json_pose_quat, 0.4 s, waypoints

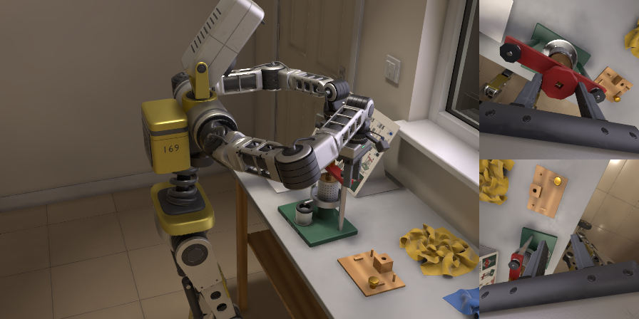R 370 -336 322, 1 0 -100, -81 -58 -1, 39. L 441 -82 264, 0 0 -100, 35 -94 0, 57. Base. Camera -305 -1435 1074, 27 83 -48, 95 -31 -1
{"right": {"position": [0.370, -0.336, 0.322], "rotation": [0.002, -0.889, 0.457, -0.002], "gripper": 0.039}, "left": {"position": [0.441, -0.082, 0.264], "rotation": [0.001, -0.984, -0.180, 0.002], "gripper": 0.057}, "base": [0.000, 0.000, 0.000]}

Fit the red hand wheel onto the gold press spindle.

{"left": {"position": [0.441, -0.082, 0.255], "gripper": 0.047}}
